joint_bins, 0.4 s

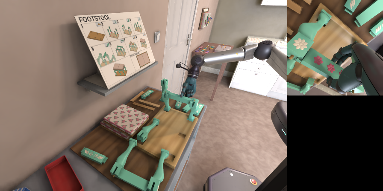R joints 64 78 76 83 135 -66 -72, 580 -66 189, 17 92 -36, -8 -36 -93, 33, tips 15 23 124, 23 70 125, 6 70 125, -10 43 56, -22 42 51. Torso joints 741. Base. Camera 544 661 659, 30 -78 -55, -93 -36 1

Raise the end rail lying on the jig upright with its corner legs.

137 139 133 123 135 124 115 47 128 128 128 128 128 128 128 128 128 128 128 128 128 128 128 128 128 128 128
